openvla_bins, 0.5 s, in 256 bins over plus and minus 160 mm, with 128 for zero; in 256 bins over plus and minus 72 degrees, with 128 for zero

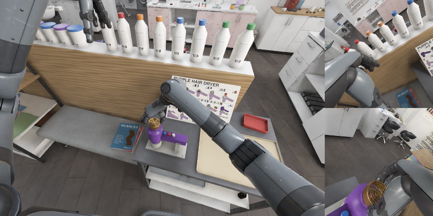R -42 75 683, -2 68 73, -97 17 -19, 52, tips 17 11 123, 26 79 125, 6 80 125, -14 43 56. L -198 -239 417, 0 66 75, -10 74 -66, 96, tips 17 13 122, 29 -106 123, 6 -107 125, -18 -107 121. Base. Camera 1624, 0 -66 -75

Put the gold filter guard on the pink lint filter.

128 131 129 129 128 128 98 128 128 128 128 128 128 128 128 128 128 128 128 128 128 128 128 128 128 255 128 128 128 128 128 128 128 128 128 128 128 128 128 128 128
